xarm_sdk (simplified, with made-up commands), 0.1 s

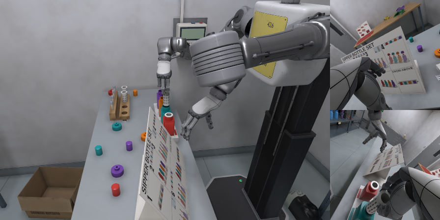R 483 -170 232, 0 5 -100, 26 96 5, 25, tips 15 28 134, 26 70 136, 6 69 136, -11 47 60. L 403 139 207, 0 0 -100, -94 -34 0, 104, tips 9 10 133, 25 -112 135, 6 -113 135, -11 -113 131. Base. Camera 623 790 696, -12 -85 -51, -99 14 1
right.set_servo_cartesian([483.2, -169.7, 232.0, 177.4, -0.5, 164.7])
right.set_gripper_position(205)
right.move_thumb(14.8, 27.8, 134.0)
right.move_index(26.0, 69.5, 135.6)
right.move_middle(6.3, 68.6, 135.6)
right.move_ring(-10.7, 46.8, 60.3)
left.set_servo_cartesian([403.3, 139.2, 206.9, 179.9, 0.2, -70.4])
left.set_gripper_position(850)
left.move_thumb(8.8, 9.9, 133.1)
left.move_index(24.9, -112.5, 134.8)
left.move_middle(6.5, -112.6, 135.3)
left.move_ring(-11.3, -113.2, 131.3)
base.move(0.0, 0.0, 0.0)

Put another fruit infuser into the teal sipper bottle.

right.set_servo_cartesian([483.3, -168.7, 231.5, 177.4, -0.4, 164.8])
right.set_gripper_position(86)
right.move_thumb(15.4, 41.4, 130.3)
right.move_index(24.6, 62.0, 133.5)
right.move_middle(6.7, 61.3, 132.4)
right.move_ring(-10.6, 46.8, 60.3)
left.set_servo_cartesian([402.9, 139.3, 207.0, 179.9, 0.1, -70.4])
left.move_middle(6.5, -112.5, 135.3)
left.move_ring(-11.4, -113.2, 131.3)
base.move(0.0, 0.1, 0.0)
